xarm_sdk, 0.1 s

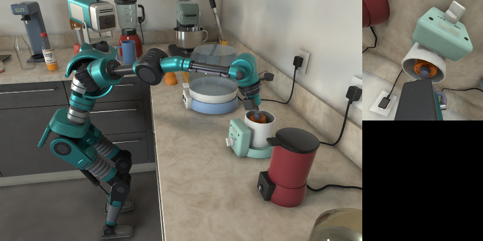R 624 -491 112, 34 -17 -92, -61 71 -36, 0. Camera 276 -1153 530, 12 85 -51, 99 -14 -1
arm.set_servo_cartesian([624.5, -490.6, 112.3, -158.9, 7.8, -136.3])
arm.set_gripper_position(0)

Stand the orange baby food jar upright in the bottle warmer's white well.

arm.set_servo_cartesian([625.5, -490.8, 104.3, -158.8, 7.9, -136.2])
